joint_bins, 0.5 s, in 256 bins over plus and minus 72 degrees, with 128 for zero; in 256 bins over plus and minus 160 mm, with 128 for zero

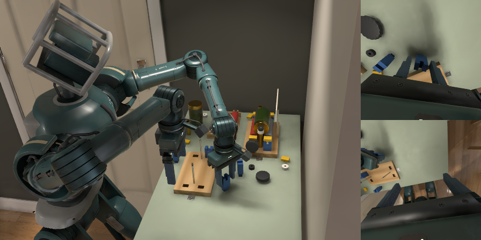R joints 130 33 -105 112 -56 86 -107, 363 -99 271, 0 0 -100, 0 -100 0, 110. L joints 99 30 -112 98 95 -72 26, 459 114 52, -1 0 -100, -64 -76 0, 46. Torso joints 383. Base. Camera 635 -919 957, -25 81 -53, 97 23 -9

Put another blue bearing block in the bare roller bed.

128 128 128 128 128 128 128 255 127 128 128 127 128 128 128 0 128 128 128 128
